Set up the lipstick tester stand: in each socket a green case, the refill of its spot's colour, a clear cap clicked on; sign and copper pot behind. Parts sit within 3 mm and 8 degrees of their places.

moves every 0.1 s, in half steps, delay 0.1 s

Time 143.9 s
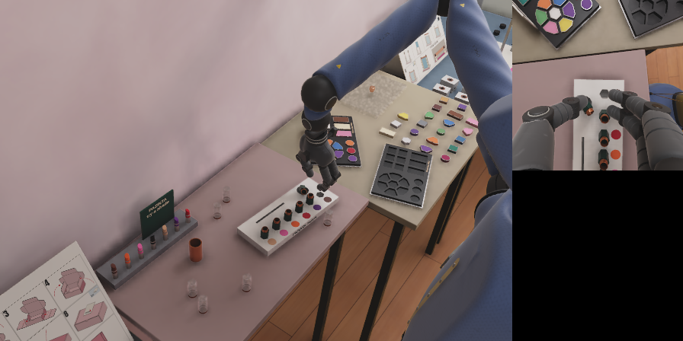C541 R556781561515596523573505432033t500472677i515527678m485527678e624644589

R490496495515466487500e437482475
R490496495514468488500e440486475
R490498495514468488500e437474467
R490498495514468488500e433458452
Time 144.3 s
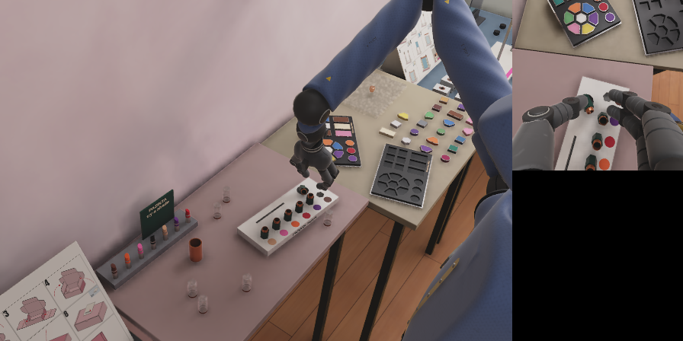C541 R554781561516592536588504452033t500472677i515527678m485527678e610639583

R489496493515466487500e433462452
R491496492515466487500e439480463
R493498495512468487500e448494470
R492500497512468487500
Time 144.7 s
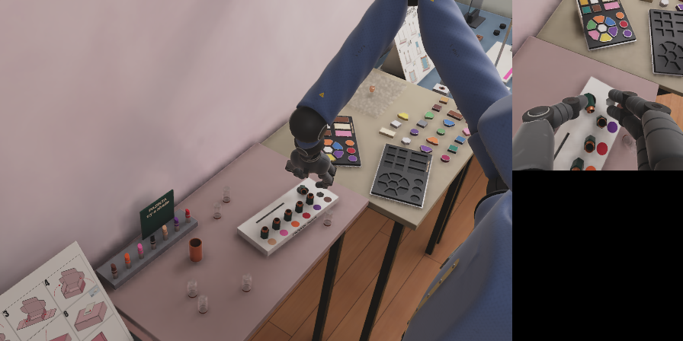C541 R552780560514586548597499475033t500472677i515527678m485527678e597633573

R492500497514468488500
R492500494514466488500e444490459
R492500494514466488500e438476443
R492500494515468487500e436480444
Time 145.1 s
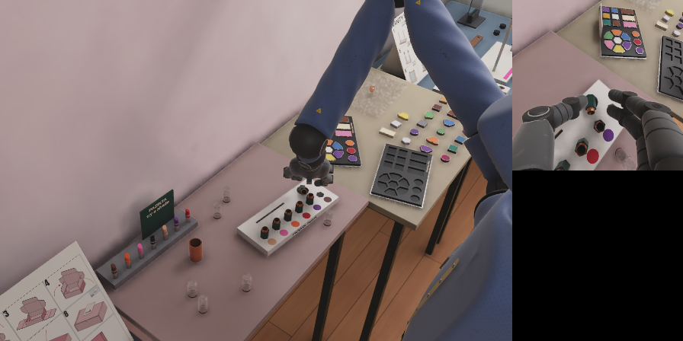C541 R550781560509581558600492495033t500472677i515527678m485527678e589632567

R492504494514468488500e445500460
R493508498514468488500
R496510498512470490500
R500508497511476491500
